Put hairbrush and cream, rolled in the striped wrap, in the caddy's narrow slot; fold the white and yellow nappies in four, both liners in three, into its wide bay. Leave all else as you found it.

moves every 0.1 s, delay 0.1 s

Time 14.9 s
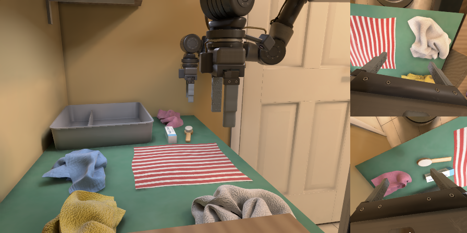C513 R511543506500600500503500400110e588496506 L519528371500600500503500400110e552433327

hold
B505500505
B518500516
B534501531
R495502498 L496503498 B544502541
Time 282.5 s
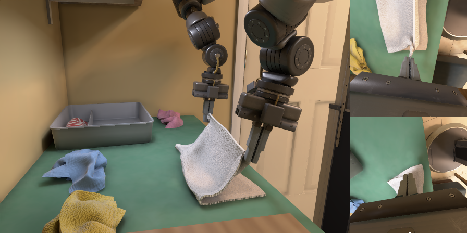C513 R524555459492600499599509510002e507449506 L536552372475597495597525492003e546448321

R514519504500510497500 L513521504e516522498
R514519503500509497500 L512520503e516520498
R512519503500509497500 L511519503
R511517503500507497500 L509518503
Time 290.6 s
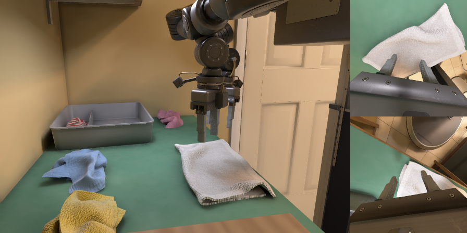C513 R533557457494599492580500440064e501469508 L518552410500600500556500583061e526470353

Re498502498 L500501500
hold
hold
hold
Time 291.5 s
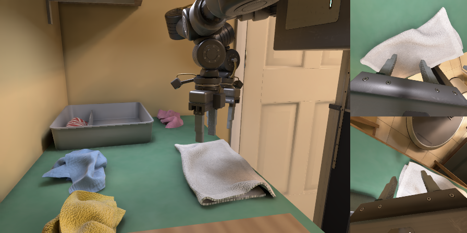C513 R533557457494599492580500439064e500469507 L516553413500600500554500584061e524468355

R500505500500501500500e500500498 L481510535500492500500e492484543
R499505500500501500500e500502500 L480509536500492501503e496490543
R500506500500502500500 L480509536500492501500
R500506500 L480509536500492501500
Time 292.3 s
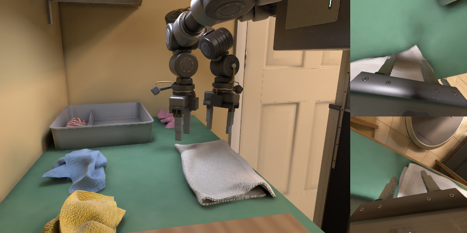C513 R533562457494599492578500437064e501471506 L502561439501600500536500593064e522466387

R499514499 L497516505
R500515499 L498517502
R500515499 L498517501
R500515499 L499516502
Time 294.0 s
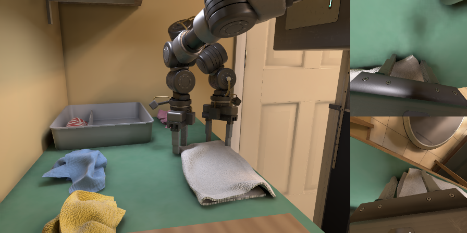C513 R533572456496599490577497437064e504480511 L500572442500600500535500594064e525474395

hold
R500502500 L500502500
hold
R500503499 L500503500
R500503499
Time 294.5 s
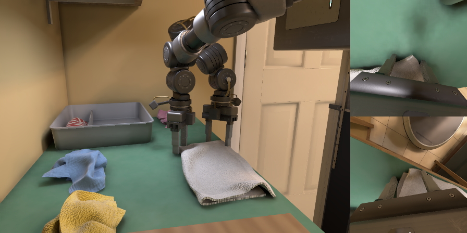C513 R533573456496599490577497437064e504480511 L500572442500600500535500594064e525474395

hold
R500503500500500500495 L500503500500500500495
hold
hold
L499502498499500501497
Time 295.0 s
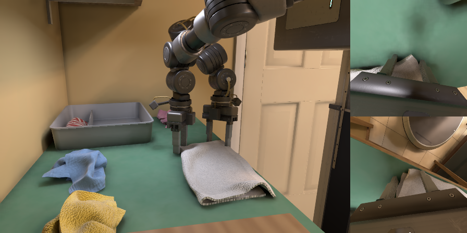C513 R533573456496599489578496437059e504481511 L500572443500600501535499594059e525474395

R499503501500500500493 L499503498499500501494
hold
R498503501 L499503497
hold
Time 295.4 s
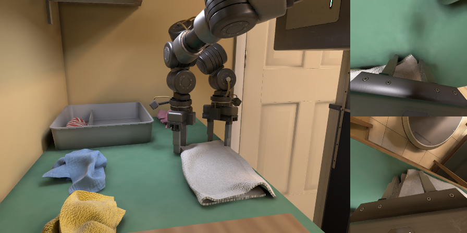C513 R533573456496599489578496437053e504481512 L500572443500600501535499594053e525474395

R498503501501500501494 L499503497499500500493
hold
R498503501501500501497
hold
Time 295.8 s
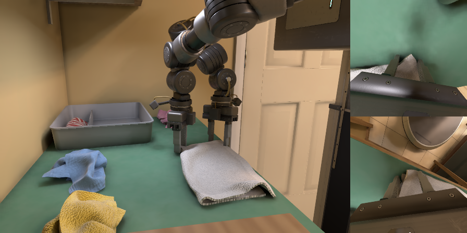C513 R533573456496599489578496437045e504481511 L500572443500600502535498594047e525474394

R497503502501500500496 L499504496498500500494
hold
R496503502501501501497
L499503496
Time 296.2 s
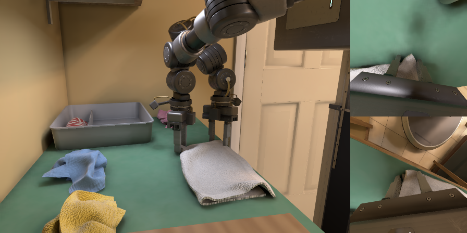C513 R533573456497599489578495437040e504481512 L501572443500600502535498594042e525474395

R497504501501500501495 L499503496498500501493
L499504496
R497503502
L499504497499500500500
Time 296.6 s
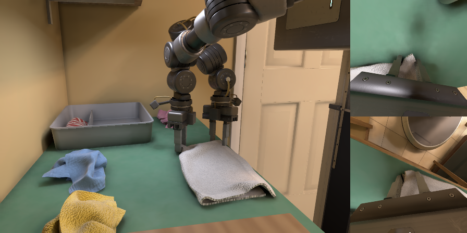C513 R533573456497599489577495437036e504481512 L501572443500600501535499594036e525474395

R496503502501500502493 L499503496499500500494
hold
R496504502 L499504496
hold
R497503502501500501493 L499504496498500500493
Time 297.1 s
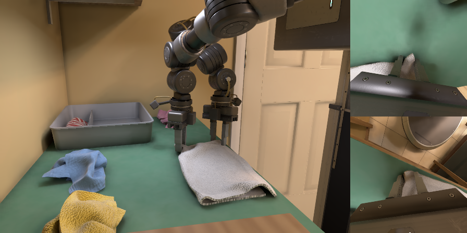C513 R533573456497599489578495437030e504481511 L501572443500600501535499594030e525474395

hold
L498503496
R497504502
R497504502501500501493 L498504496499500500494
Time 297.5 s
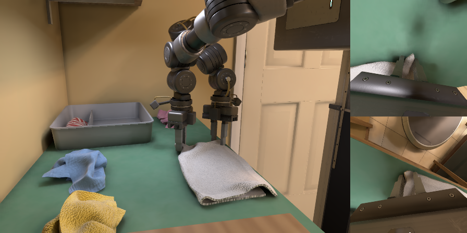C513 R533572456497599489578495437025e504481512 L501572443500600501535499594024e525474395

R496503502 L499504496
hold
hold
R497504502501500501493 L499503496498500501493
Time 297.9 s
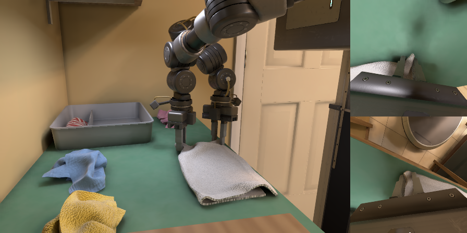C513 R533572456497599489578495437019e504481512 L501572443500600501535498594019e525474395

hold
L498504496
L498504496499500500500
R497503502501500501494 L498504496499500500495
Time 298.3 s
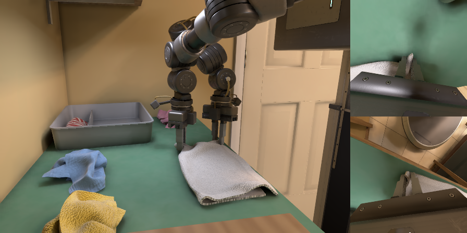C513 R533572456497599489578495437015e504481512 L501572443500600501535499594013e525474395

hold
R497504502
hold
R497504502501500500495 L498503496499500500495
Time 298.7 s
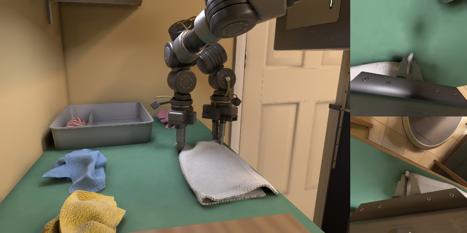C513 R533572456496599489578496437011e504480512 L501572443500600501535499594009e525474395

R497504502501500500495 L498503496499500500495
hold
L497504496
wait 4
R498502502 L498503496
R498501503 L498501496
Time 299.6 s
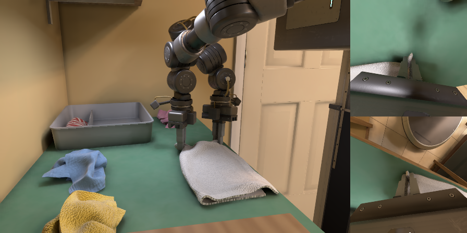C513 R533572456497599489578495437008e504480512 L501572443501600501535498594007e525474395

R498501503
R499500502 L497501496
L498501496
hold
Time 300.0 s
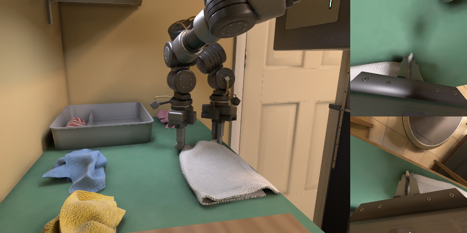C513 R532572456496599489577496437007e504480512 L501572443501600501535499594007e525474395

hold
L498501497
hold
R500500501 L498500497
R500497500501500500500 L498498497
R499494500501500501500 L498495496498499501500
R499491499502499501500 L499491496
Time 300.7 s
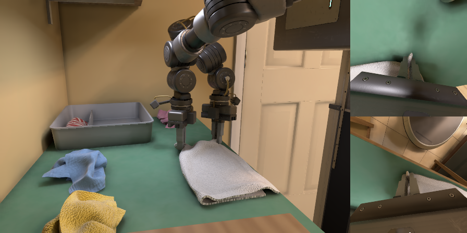C513 R532572456496599489577497437007e504480511 L501571443501600501535499594006e525474394

R500488497502499501500 L500488496499498502500
R500486495502498501500 L501486495499498501500
R501485493 L501485492499497501500
R501483490 L502484490500496500500
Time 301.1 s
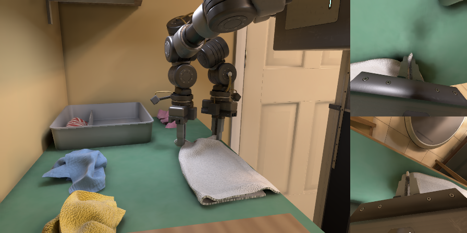C513 R531567455494599491578499438007e502476507 L501567441499600499533501594006e524471392

R502482488500498500500 L502483488500494500500
R503481486e495480480 L502482488500494500500
R502483487500498500500e496476478 L501484489499495500500
R502486490e496476481 L501487491500496500500
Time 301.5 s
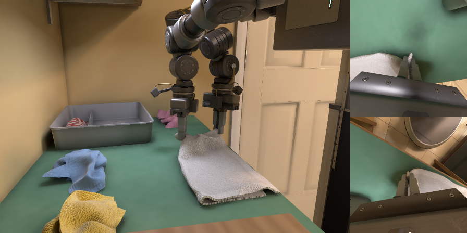C513 R532561451494599492579499439007e501470501 L502561437499600499527501596006e522467386

R501491494500499500500e499485487 L501492494
L501496497
hold
hold
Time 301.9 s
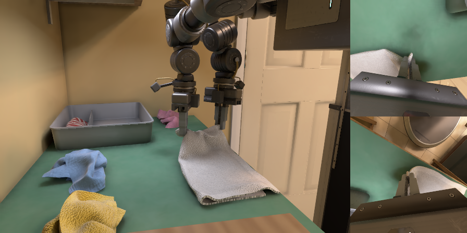C513 R532557448494599492580500440007e500464496 L502557434499600499524501597006e521465383

hold
R501496495500499500500 L501497496500498500500
R502492489 L501493490500497500500e498491490
R504486482500498500500 L502487483500495500500e496482484
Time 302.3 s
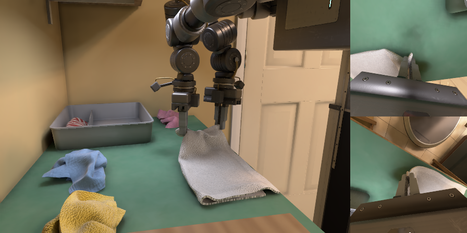C513 R532556448494599492580500440007e500464495 L503557434499600499523501597006e521465382

R505482478501497500500 L504483479500495500500e496480480
R505479476501497501500e502477470 L504481477500494500500e497479475
R505479475500497500500e504468468 L504481477501493500500e498476476
R505482474500497500500e504471470 L504483475501493500500
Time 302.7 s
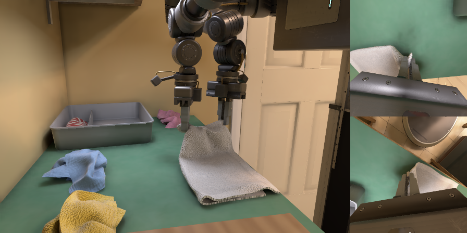C513 R534550440494600492582500443007e500458486 L504551427499600499517501599006e520458375

R506484472499497499500e506478474 L505485474501493499500
R507488470499497499500e506489475 L505488473502494499500
R506490468 L504490472503494500500
R507492467499498499500 L505493471503494501500
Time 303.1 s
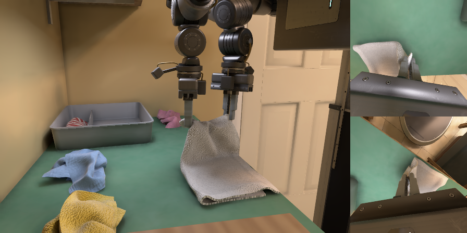C513 R536544429495599491584500445007e502448475 L505545417500600501509499600006e520451363

R507492466498498499500 L505493471503493501500
R507495466497498499500 L505495471504493500500
R507499466497498499500e507508482 L505498470504494500500
R507504466497497498500 L505504470504495500500
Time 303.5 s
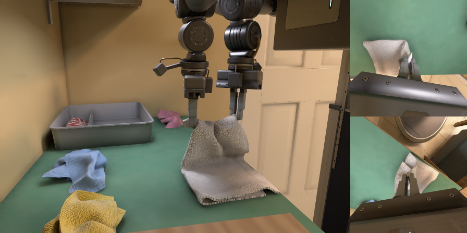C513 R539541415496599489585497448007e506448464 L508542405499600506499494600006e524451345

R508508466496497498500 L505507469504495500500
R508510467496498499500 L504509469504495501500
R507511467495498499500 L504509469504495501500
R507512469495498499500 L505512471504496501500e521516463
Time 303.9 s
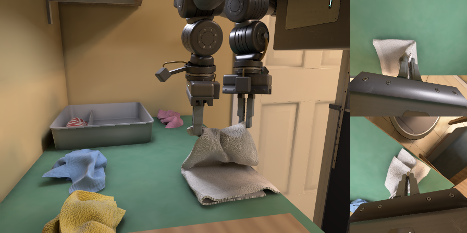C513 R541543403498599485586494450007e509452459 L509544394498599511494489599006e529453334

R507514472496498498500 L504514473504496500500e520516468
R506516476496499499500e508523491 L503516477504497500500
R505519479496499499500e507531496 L502517480504497501500
R505520481496499499500e508534497 L502519482504497501500
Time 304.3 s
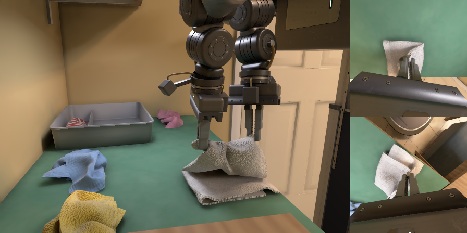C513 R543549392500598480587490452007e512459454 L512549384498599516490484598006e536458322

R505520482496499499500e508529497 L502520482503497501500
R505520483 L501520483503497501500
R505520484497500499500 L501519484503497501500
R504518487497500499500 L501517487503497501500
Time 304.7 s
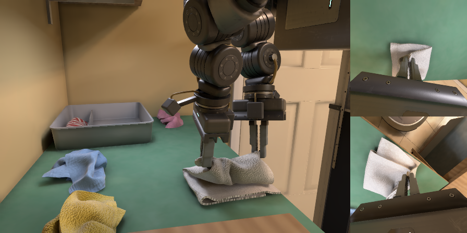C513 R545556385501597476587488452007e516470452 L513557377496598520487480597006e542463315

R504517491e507521500 L501516490503497500500
R503517494498499500500e507523502 L500516493
R503516494e507521501 L499515494502498501500
R503513495 L499513495502498501500
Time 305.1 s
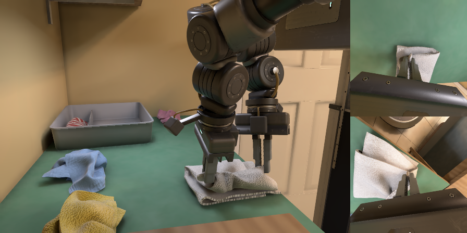C513 R546563381501596474587486453007e519477451 L514563373496597523484476596006e546467311

R503510496 L499510496
L499505498
L499503499500499501500
hold
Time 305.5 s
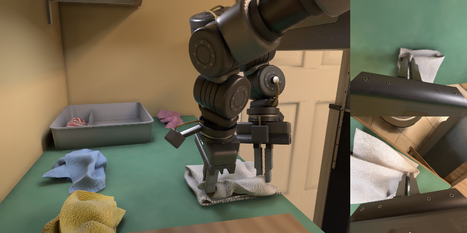C513 R546567379501596473587486453007e521481450 L514567371496597525483474595006e548470310

hold
hold
R500500500500500500500
hold
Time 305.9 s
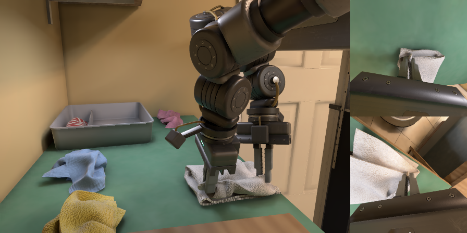C513 R546567379501596473587486453007e520481450 L514567371495597525482474595006e548470309

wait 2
R502501501500499499500 L499501500
R503501501500499499509 L499501499500500500510
L499500498
R503499500500499499513 L499500496500499501515
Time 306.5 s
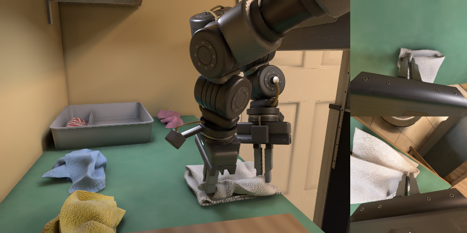C513 R546567379501596473587486453007e521481450 L514567371496597525482474595006e548470309

R501497499 L500498495
R501495498500500500505 L500496494500500500504
R501492498500499500500 L499492493499500500500
R501489499500497501504 L498489491498500499500
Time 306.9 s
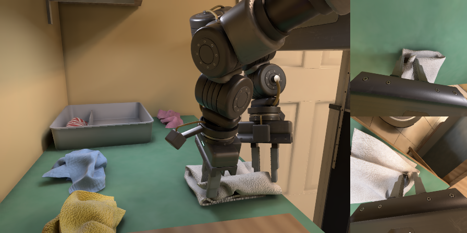C513 R547565378501596473587485453025e521480450 L514566368495597525482474595025e550469308

R499482502501493502500 L497481489496500499500
R498477504501489503505 L496475487494500499505
R497474506502487503500 L496471485492500499500
R497475507502486503505 L496473485492500498504
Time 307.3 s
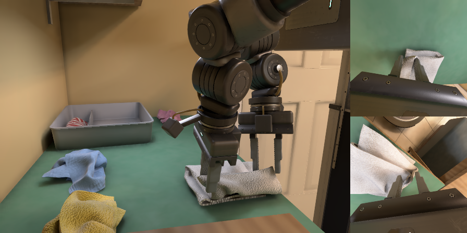C513 R547559378502596473591488461034e519476449 L512559365496598521482479596030e549464307

R495481509503484503500 L495478487493500499500
R492489512504482503504 L494485489495500499504
R489494514504480503500e494482502 L493488489496500499500
R489495514504480503505 L493490489496500499503
